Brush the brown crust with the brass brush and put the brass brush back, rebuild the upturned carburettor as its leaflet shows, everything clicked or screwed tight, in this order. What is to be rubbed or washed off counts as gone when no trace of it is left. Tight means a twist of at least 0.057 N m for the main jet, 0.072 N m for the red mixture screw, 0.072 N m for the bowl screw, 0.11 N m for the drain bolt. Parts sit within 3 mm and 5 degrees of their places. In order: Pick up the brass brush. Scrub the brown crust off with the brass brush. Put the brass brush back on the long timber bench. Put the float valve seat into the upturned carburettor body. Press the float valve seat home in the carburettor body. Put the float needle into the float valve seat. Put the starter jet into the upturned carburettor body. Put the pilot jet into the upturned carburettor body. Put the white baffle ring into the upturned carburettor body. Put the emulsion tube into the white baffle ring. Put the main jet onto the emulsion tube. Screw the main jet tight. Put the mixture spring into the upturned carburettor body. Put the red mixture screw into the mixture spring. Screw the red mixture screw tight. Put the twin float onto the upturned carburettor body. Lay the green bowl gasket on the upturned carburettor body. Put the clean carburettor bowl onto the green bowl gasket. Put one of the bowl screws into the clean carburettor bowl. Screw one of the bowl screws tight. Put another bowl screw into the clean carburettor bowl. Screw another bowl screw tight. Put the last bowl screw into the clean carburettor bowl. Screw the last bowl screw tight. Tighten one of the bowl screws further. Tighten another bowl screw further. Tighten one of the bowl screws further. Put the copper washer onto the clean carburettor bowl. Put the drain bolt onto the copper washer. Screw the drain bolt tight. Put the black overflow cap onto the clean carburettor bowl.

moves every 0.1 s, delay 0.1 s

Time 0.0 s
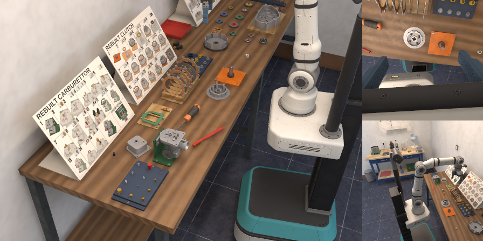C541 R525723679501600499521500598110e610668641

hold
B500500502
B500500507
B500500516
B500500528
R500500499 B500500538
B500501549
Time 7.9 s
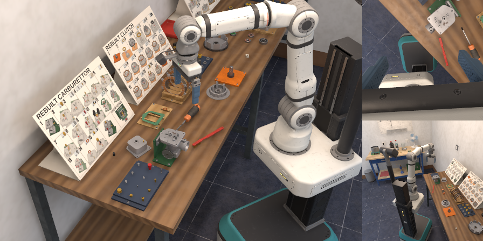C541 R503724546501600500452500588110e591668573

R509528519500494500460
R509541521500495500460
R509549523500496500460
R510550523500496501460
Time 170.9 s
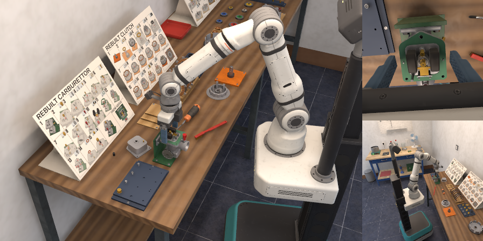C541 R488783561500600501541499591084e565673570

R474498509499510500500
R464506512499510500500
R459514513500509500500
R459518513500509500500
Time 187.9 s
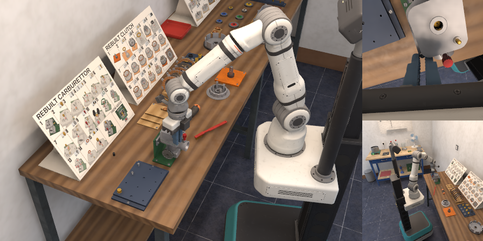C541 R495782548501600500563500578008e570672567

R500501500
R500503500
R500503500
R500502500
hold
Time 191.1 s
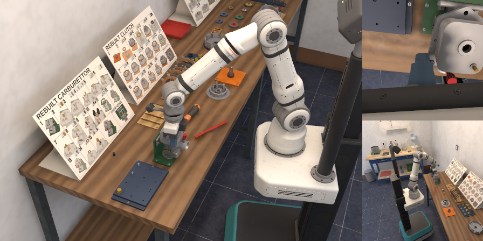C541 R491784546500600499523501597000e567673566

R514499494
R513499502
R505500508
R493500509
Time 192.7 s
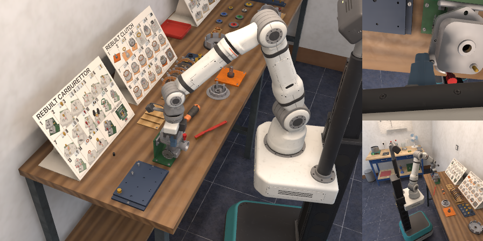C541 R491784546500600499523501597000e566673566

R514500494
R513500502
R505500508
R493500509
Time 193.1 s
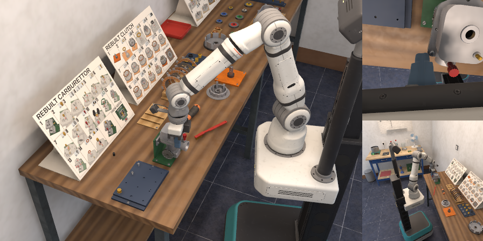C541 R496784545500600500523500597000e569672565

R485500508
R485500503
R493499497
R505499493
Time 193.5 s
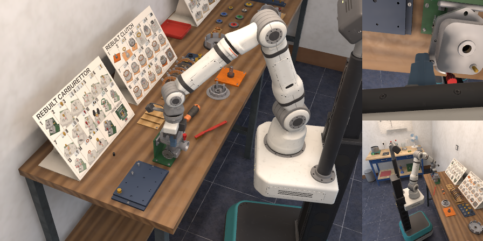C541 R491784546500600499523501597000e566673566

R514500494
R513500502
R505500509
R494500510
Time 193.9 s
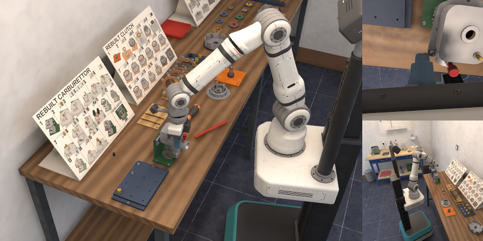C541 R496784545500600500523500597000e569672565

R486500508
R486500503
R492500497
R505500494
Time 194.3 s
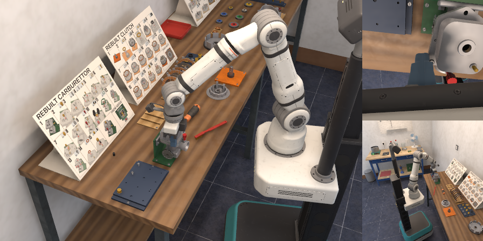C541 R491784546500600499523501597000e567673566

R514499494
R513499502
R505500508
R494500509
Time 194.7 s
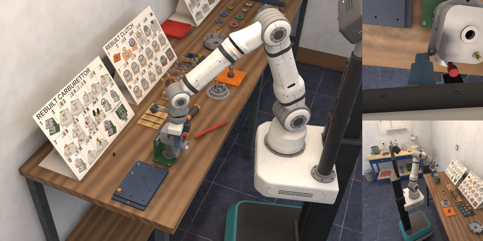C541 R496784545500600500523500597000e569672565

R486500508
R486500503
R491500498
R497500495
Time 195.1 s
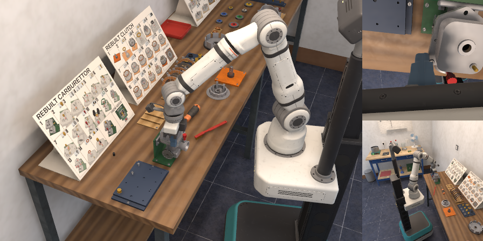C541 R491784546500600499523501597000e567673566

hold
hold
hold
R508499498
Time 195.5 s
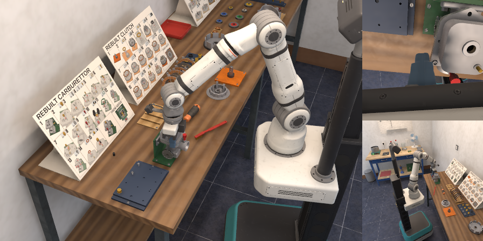C541 R491784545500600500523500597000e566673565

R515499498
R514499503
R505500508
R493501509
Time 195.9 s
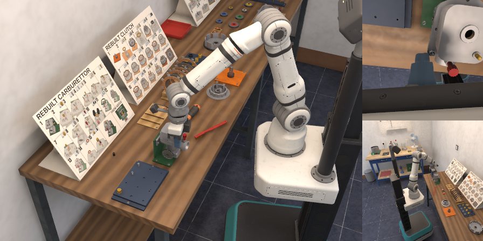C541 R496784545500600500523500597000e569672565

R486501508
R483501504
R489501498
R504501494
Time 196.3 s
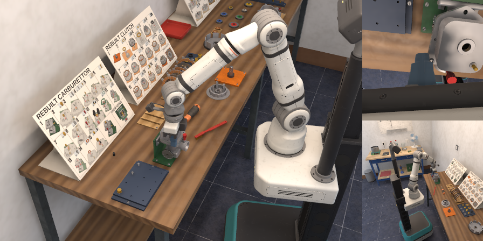C541 R491784546501600499523501597000e567673566

R514500494
R513499502
R505499508
R494500509
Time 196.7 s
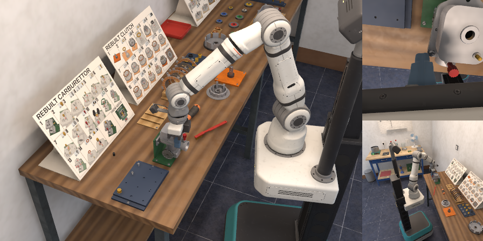C541 R495784545500600500523500597000e569672565

R486500508
R486500503
R493500497
R505500494
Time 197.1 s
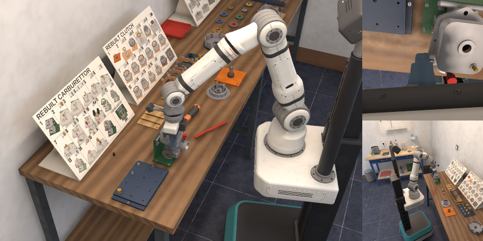C541 R491784546500600499523501597000e566673566

R514499494
R512499502
R505500508
R494500509
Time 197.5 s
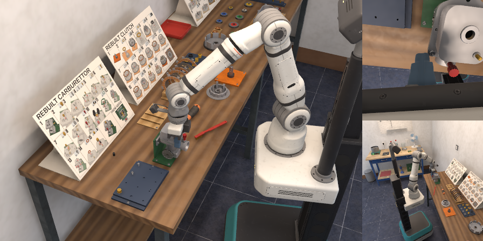C541 R495784545500600500523500597000e569672565

R486500508
R486500503
R492500497
R503500494
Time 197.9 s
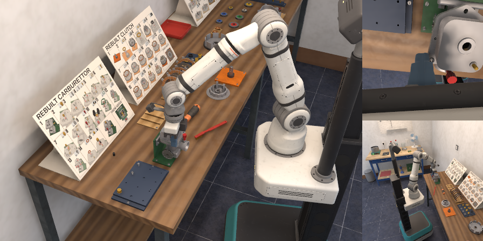C541 R492784546500600499523501597000e567673566

R513500494
R513499502
R505500509
R494500509
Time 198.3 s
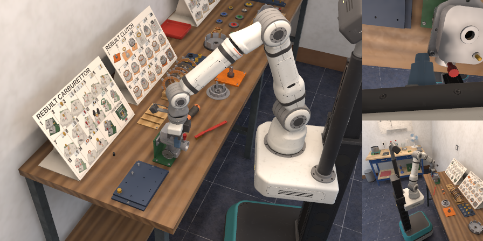C541 R495784545500600500523500597000e569672565

R486500508
R484500503
R486500498
R504497493
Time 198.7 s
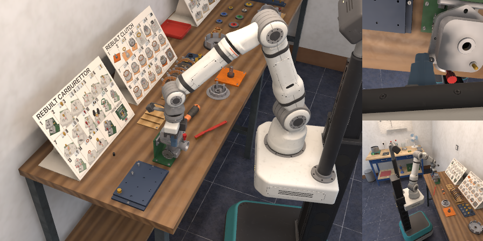C541 R491784546501600499523501597000e567673566

R517492490
R514494495
hold
R500500499
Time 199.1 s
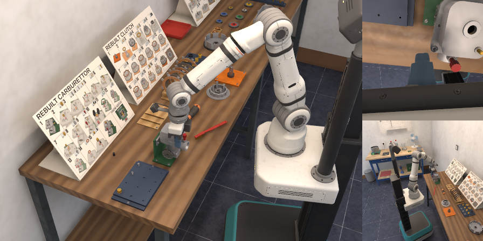C541 R496782543500600500523500597000e570672565

hold
hold
R500497500
R498495500500500500517
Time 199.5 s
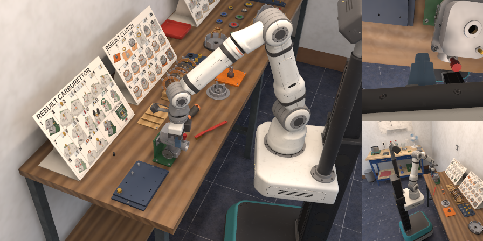C541 R496782543500600500523500597000e570672565

R490495498500499500500
R479499495500497500500
R466508492
R457515490500498500500
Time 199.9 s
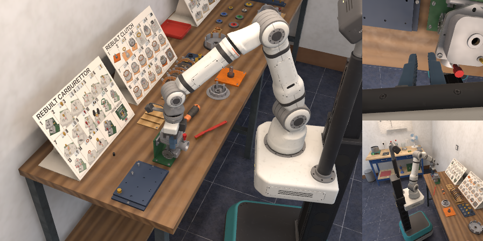C541 R490781542500600500520500598017e567673565

R453521489500497500500
R454523489500497500500
R455526490500498500500
R457528491500498500500
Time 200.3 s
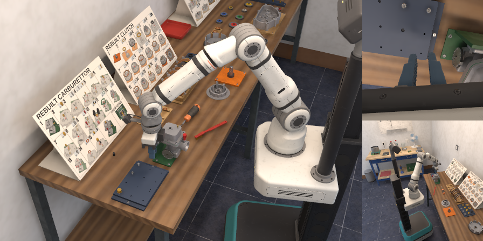C541 R471789537501600500517500599017e550682560

R463528492
R471525493499498501500
R482520496499498501500
R491514498
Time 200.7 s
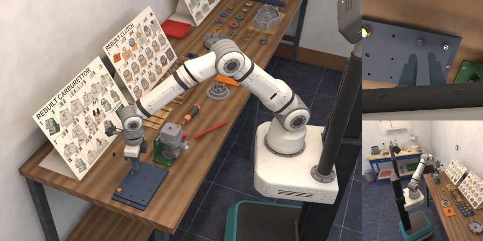C541 R456801534501600500514500599017e534694556

R497507499
hold
hold
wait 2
R500504500
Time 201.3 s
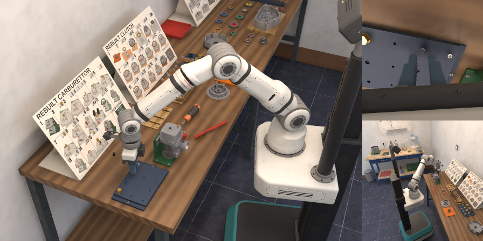C541 R455803533501600500514500599017e532697555

R500508500500499500500
R500510500
R500508500
R500505500
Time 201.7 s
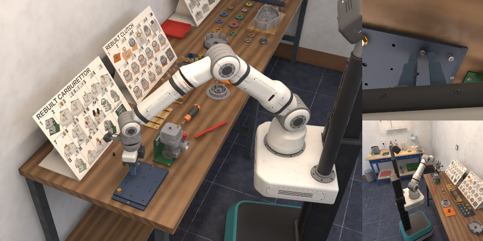C541 R455806533501600500513500599017e531698555

hold
hold
R501499501500500500494
hold
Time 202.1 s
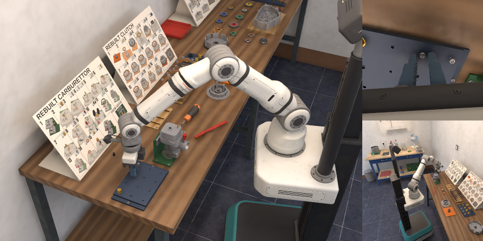C541 R455808533501600500513500599017e530699555

R500500500
R500500500500500500497
hold
R500500500500500500497
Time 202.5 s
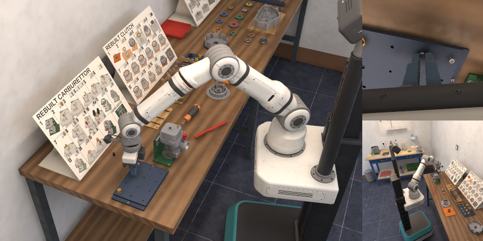C541 R455808533501600500513500599008e530699555

hold
hold
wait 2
R500494500
R501487500
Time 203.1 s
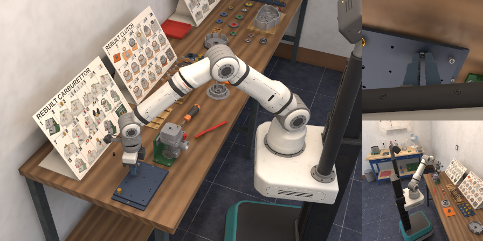C541 R455807533501600500513500599007e530699555

R504480502
R508475505500501500500
R516468511
R525462516500501500500
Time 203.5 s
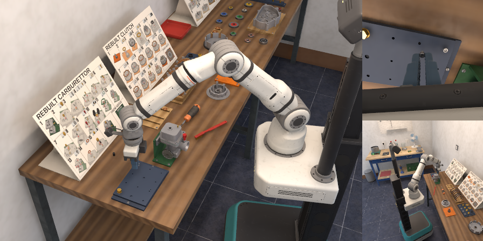C541 R457799535501600500514500599007e534695556

R531460519
R534463521500501500500
R535466522
R537468523
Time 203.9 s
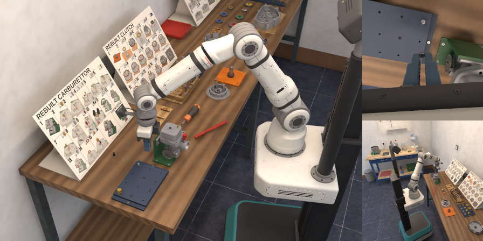C541 R470783543500600499515501599007e548682562

R539470524501501500500
R540472525
R541476526
R541481527
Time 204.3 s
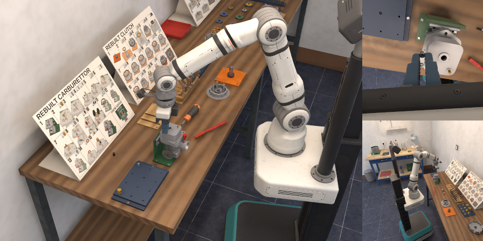C541 R486770553500600500516500599007e567673568

R538493525500501499500
R533505521
R520520513501501499500
R509529506
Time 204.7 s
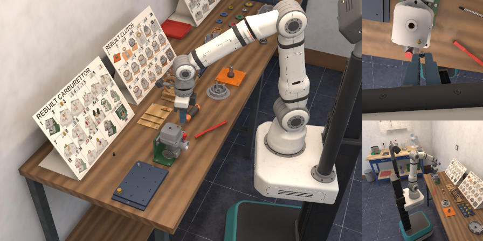C541 R501769563500600499517501599007e583668572

R501528501
R500519500500500500500
R501509500
hold
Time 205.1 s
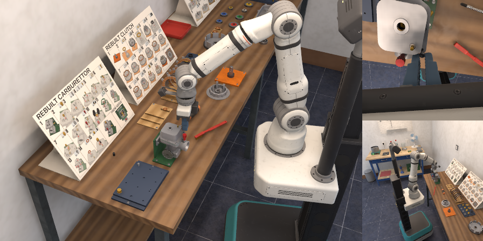C541 R503779564501600500517500599007e580669572

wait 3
R500500500
R499501500
R500503500
R500504500
R500505500
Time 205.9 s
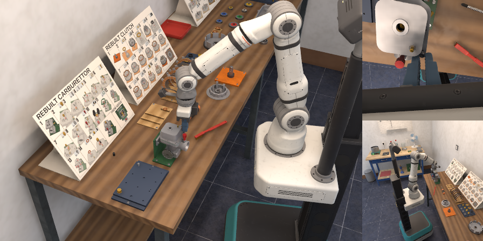C541 R502780564500600500517500599007e579669572

R500504500
hold
hold
hold
R500502499
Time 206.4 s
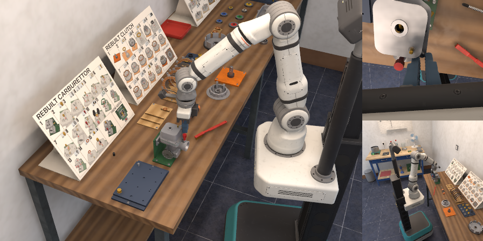C541 R502781564500600500517500599007e578669572

R500503500
R500503500
R500502500
hold
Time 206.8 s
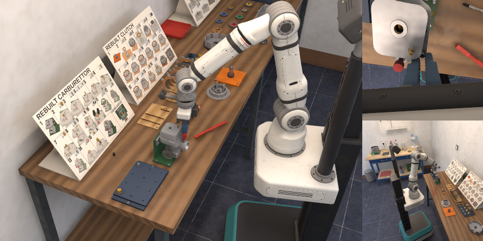C541 R502782564501600500517500598008e577669572

hold
hold
R500500500500500500506
hold
hold
